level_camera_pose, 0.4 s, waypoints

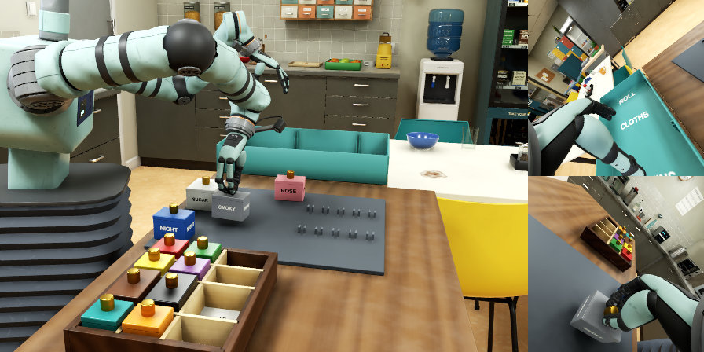R -62 347 1079, 0 100 0, -46 0 -89, 10, tips 11 26 106, 20 49 106, 3 49 105. L 16 198 1543, 0 100 0, -99 0 -12, 81, tips 13 10 103, 18 -89 104, 3 -90 105. Base. Camera 438, 0 28 96, 100 -1 0
R484587520500600500454500411010t500500500i500500500m500500500 L504550636500600500401500488081t500500500i500500500m500500500 B500500500

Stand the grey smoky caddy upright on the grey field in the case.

R484571503500600500454500411000t501511497i499494498m501494498 L504549636500600500401500488081
